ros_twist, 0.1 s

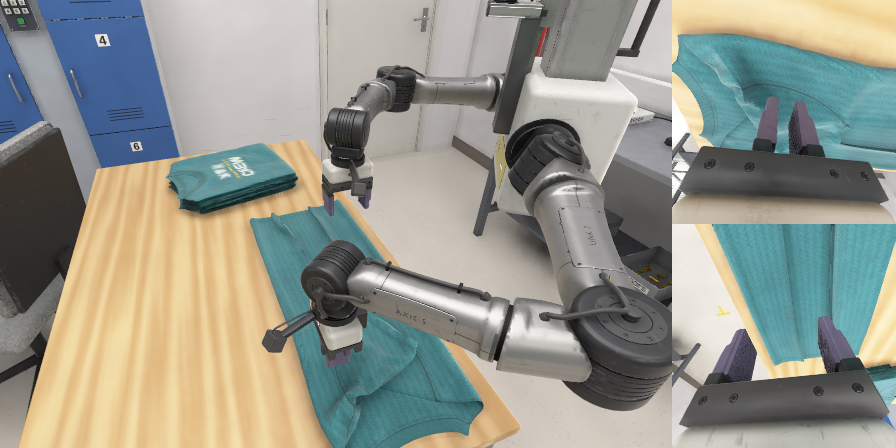R 410 254 168, 0 -1 -100, 79 61 0, 71. L 341 568 83, 0 0 -100, 60 -80 0, 16. Base. Camera 228 943 622, 23 -78 -58, -96 -29 0

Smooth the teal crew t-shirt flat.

right_twist: {linear: {x: 0.000, y: 0.000, z: 0.000}, angular: {x: 0.00, y: 0.00, z: 0.00}}
right_gripper: {position: 0.071}
left_twist: {linear: {x: 0.017, y: -0.001, z: -0.079}, angular: {x: 0.00, y: 0.00, z: 0.00}}
left_gripper: {position: 0.012}
cmd_vel: {linear: {x: 0.000, y: 0.000}, angular: {z: 0.00}}
